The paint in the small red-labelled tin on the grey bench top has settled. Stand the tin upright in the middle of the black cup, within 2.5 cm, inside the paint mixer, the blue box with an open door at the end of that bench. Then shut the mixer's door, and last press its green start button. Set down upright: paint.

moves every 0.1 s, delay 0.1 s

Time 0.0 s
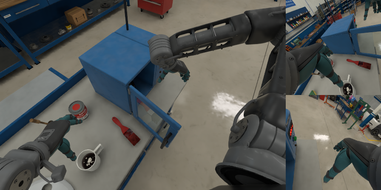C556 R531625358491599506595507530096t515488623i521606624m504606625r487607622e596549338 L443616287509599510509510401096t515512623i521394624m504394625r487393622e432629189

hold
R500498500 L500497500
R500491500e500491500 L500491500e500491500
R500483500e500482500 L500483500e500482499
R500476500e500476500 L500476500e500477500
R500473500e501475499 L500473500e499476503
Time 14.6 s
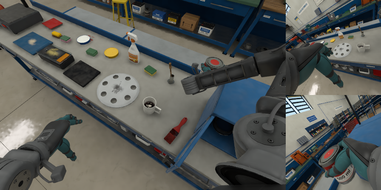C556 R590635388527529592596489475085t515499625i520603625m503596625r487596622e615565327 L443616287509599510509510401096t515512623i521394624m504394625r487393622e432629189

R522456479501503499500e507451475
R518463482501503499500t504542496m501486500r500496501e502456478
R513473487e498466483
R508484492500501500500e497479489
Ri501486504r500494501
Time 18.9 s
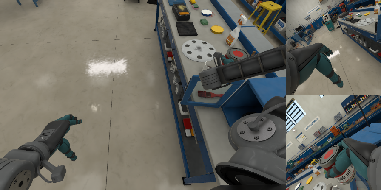C557 R602612376533528590595489469088t514498624i521607624m503595626r487595622e619540314 L443616287509599510509510401096t515512623i521394624m504394625r487393622e432629190

hold
hold
Rt507544496i499486504
hold
hold
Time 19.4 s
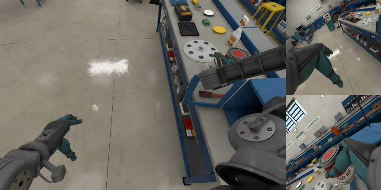C556 R602611376532528590595489469088t514498624i520607624m503595626r487595622e618540313 L443616287509599510509510401096t515512623i521394624m504394625r487393622e432629189

R501500499
R503506492500504500500e493500508
R505515483500508500500e486501517
R508524473500513500500e481506525
R511531467500516500500e480514528
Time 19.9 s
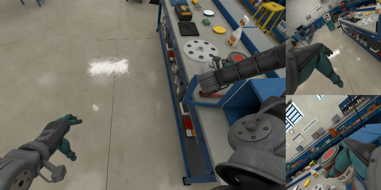C556 R604616371539528588592489462088t515498624i520607624m503595626r487595622e616540317 L443616287509599510509510401096t515512623i521394624m504394625r487393622e432629189

R513537466501517500500e483522528
R514541468501516500500e485529526
R515544472500514500500e487533523
R515547476500512500500
R515549481500510500500
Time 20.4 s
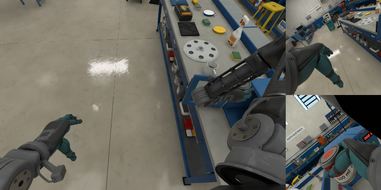C556 R613638354562526574578490439088t515498624i520607624m503595626r487595622e607552331 L443616287509599510509510401096t515512623i521394624m504394625r487393622e432629189

R514551485500509500500
R513551487500510500500
R511552488500512501500
R510552489500515501500
R510552491500517501500
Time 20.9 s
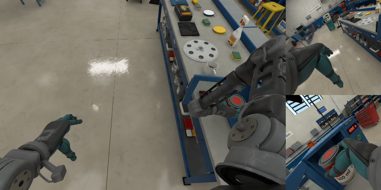C556 R620666345575525561565490424088t515498624i520607624m503595626r487595622e603576337 L443616287509599510509510401096t515512623i521394624m504394625r487393622e432629189

R515549492500516501500
R522543493500515501500t505544496i501487504m500489500
R533529496500511501500
R540517500500506501500
R545506503t506544496i500486504m501488499r501497501
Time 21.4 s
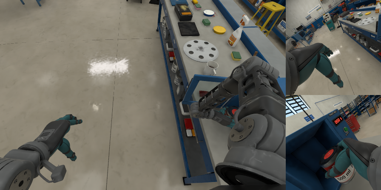C556 R633688340588525540543490410088t514498624i520607624m503595626r486596622e598595337 L443616287509599510509510401096t515512623i521394624m504394625r487393622e432629189

R545502503
R545499503
R544500503r500495501
R540500502501500500500
R536500502
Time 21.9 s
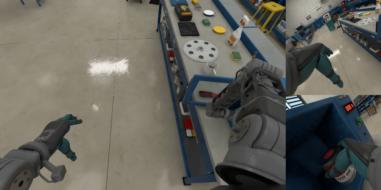C556 R654690341589525539542490410088t514498624i520607624m503595626r487595622e600595335 L443616287509599510509510401096t515512623i521394624m504394625r487393622e432629189

R534499502
R534499503t506544496r500497500
R535499503500499501500
R533500502
R529500501
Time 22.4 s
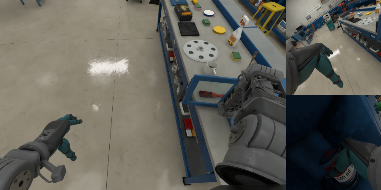C556 R673691342588525539543491410088t514498624i520607624m503595626r487595622e602598333 L443616287509599510509510401096t515512623i521394624m504394625r487393622e432629189

R523500502
R513499502
R505498501
hold
hold
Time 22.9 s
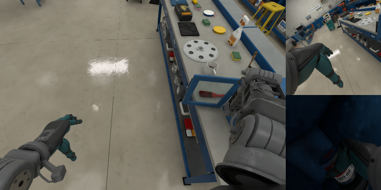C556 R683691343588526539543491410088t514498624i520607624m503595626r487595622e603601331 L443616287509599510509510401096t515512623i521394624m504394625r487393622e432629189

hold
R501500499
R501502497
R502503496
R501504498
R501504500
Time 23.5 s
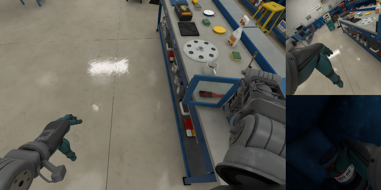C556 R683692341588526539543491410088t514498624i520607624m503595626r487595622e603602330 L443616287509599510509510401096t515512623i521394624m504394625r487393622e432629189

R500505500
R501504501
R500504501
R500504500
R500504500
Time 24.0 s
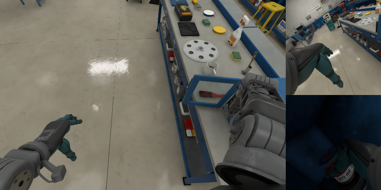C556 R683696341588526539543491410088t514498624i520607624m503595626r487595622e602605329 L443616287509599510509510401096t515512623i521394624m504394625r487393622e432629189

R501504500
R501504501
R500505501
R500504501
R500504500
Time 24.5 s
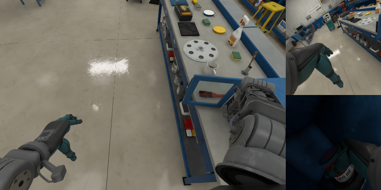C556 R683699341588526539543491410088t514498624i520607624m503595626r487595622e602609327 L443616287509599510509510401096t515512623i521394624m504394625r487393622e432629189

R501504500
R501504501
R500505500
R500498500
hold
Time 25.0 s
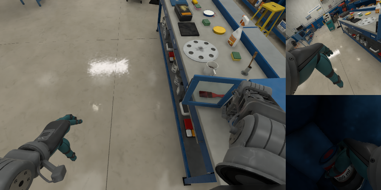C556 R684701342588525539543490410088t515498624i521606624m504595626r487595622e601613325 L443616287509599511509510401096t515512623i521394624m504394625r487393622e432629188

hold
hold
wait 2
R501500501t505539498i500488503m501490500
Rt502516501i500495501m500496500r500499500
Rt500499500i500501500m500501500r500501500
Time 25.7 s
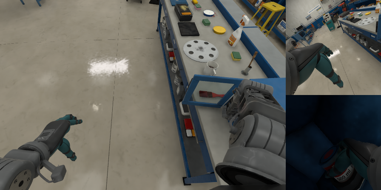C556 R684700341588526539543491410088t515498624i520607624m503595626r486595622e601612326 L443616287509599510509510401096t515512623i521394624m504394625r487393622e432629189

Rt500498500i500502499m500503500r500503500
Rt501497500i500508496m500505500r500505500
Rt502488497i500513492m500514497r500514498
Rt502486496i501514491r501513497
Rt501491497i501513491m501509498
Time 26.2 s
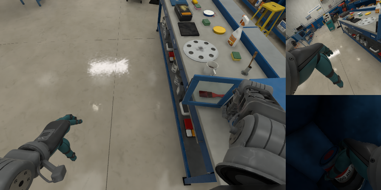C556 R684700342588526539543491410096t514491623i520611622m503602625r486602622e601611326 L443616287509599510509510401096t515512623i521394624m504394625r487393622e432629189

Rt500498499i501500498
Rt500502500i500492504
R499500499i500489507
R492498496
R482495493
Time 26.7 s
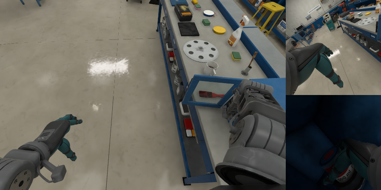C556 R684700341588526539543491410096t515483620i521614619m504611623r487611619e601611326 L443616287509599510509510401096t515512623i521394624m504394625r487393622e432629188

R475493490
R472493489
R469493489
R465493492
R457493494500501499500
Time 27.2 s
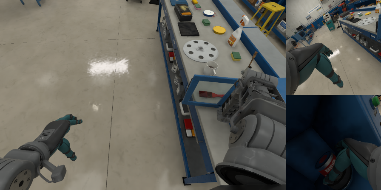C556 R671697337588526540543491410096t515483620i521611622m504611623r487611619e601603331 L443617287509599510509510401096t515512623i521394624m504394625r487393622e432629188

R450493496
R445492497
R445491497
R448486499499500500500
R452478501498500501500
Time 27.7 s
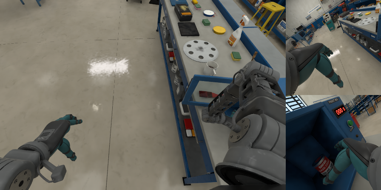C556 R644692335588526539543491410096t515483620i521611622m504611623r487611619e599597335 L443616287509599510509510401096t515512623i521394624m504394625r487393622e432629188

R463465504498499503500
R474454507497498505500
R483448510496498505500
R485446511496499505500
R486446512496499506500
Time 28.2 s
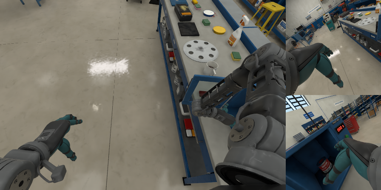C556 R626673338585534540546490412096t515483620i521611622m504611623r487611619e602579338 L443616287509599511509510401096t515512623i521394624m504394625r487393622e432629188

R487447515496498506500
R487450522495498506500
R486454528495498507500e509460484
R487460537495497508500e509470484
R489467543495497508500
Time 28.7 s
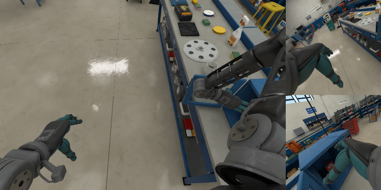C556 R618647348579547540550489414096t515483620i521611622m504611623r487611619e606553332 L443616287509599511509510401096t515512623i521394624m504394625r487393622e432629188

R490476549495497508500
R491484553495497508500
R492491555495497508500
R493494556495497508500
R494496556496497508500
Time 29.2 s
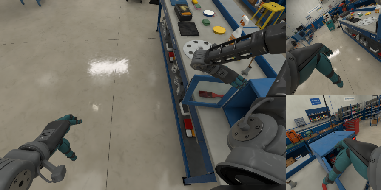C556 R612636374569562537555488417096t515483620i521611622m504611623r487611619e607550330 L443616287509599510509510401096t515512623i521394624m504394625r487393622e432629189

R494499556496496508500
R493508551495496508500
R492518545495496508500
R491529534495496509500
R490536524496496508500
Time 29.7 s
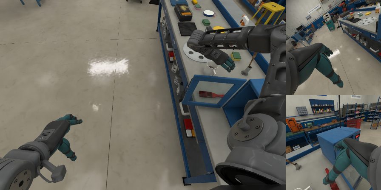C556 R608639401557575533560488421096t515483620i521611622m504611623r487611619e603564337 L443616287509599510509510401096t515512623i521394624m504394625r487393622e432629189

R490537512497497506500
R490533501498498504500
R490522488501499500500
R491511478503500496500
R493504474504500494500
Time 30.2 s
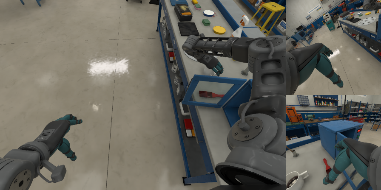C556 R603655405549582531564490424096t515483620i521611622m504611623r487611619e598577340 L443616287509599510509510401096t515512623i521394624m504394625r487393622e432629189

R493503475505501492500
R493503476505502490500
R493504477505502490500
R495503472504502492500
R498502465503503495500r499501499
